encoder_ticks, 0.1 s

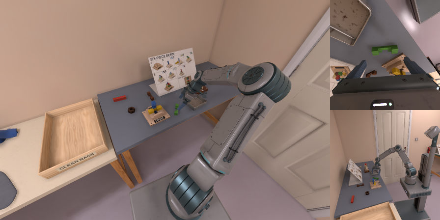R joints 74 42 54 100 -6 49 -82, 532 -215 81, 26 40 -88, -84 54 0, 110. Torso joints 462. Base. Camera -2 119 635, 65 -27 -71, -39 -92 0
2887,2530,2660,3191,1977,2609,1112,110,462,0,0,2048

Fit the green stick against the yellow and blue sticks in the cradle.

2908,2574,2675,3201,1990,2584,1077,110,461,0,0,2048
